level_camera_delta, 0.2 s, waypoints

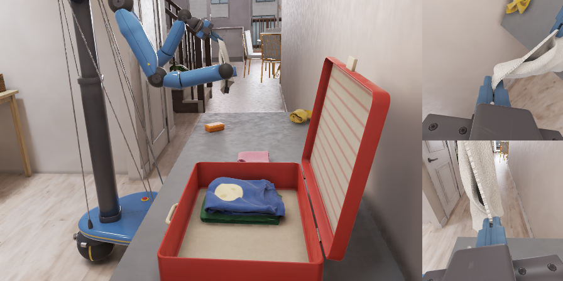R 74 321 1999, 8 23 97, 99 -16 -4, 3. L 40 152 2097, 80 58 16, -57 81 -12, 6. Base. Camera 574, -1 32 95, 100 4 0

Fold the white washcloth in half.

R496508513512495507497 L499496500500500501494 B500500500
